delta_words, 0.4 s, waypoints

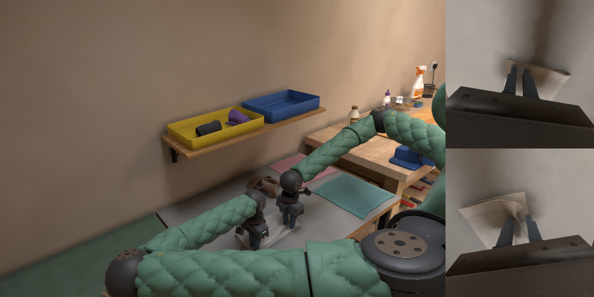R 226 832 969, 0 100 0, 57 0 -82, 27. L 70 834 855, 0 100 1, -58 -1 82, 13. Camera 856, -3 43 90, 100 6 0

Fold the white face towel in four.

R right 4 near 6 tipaway 0 open 9 L right 4 near 7 tipaway 0 open 23
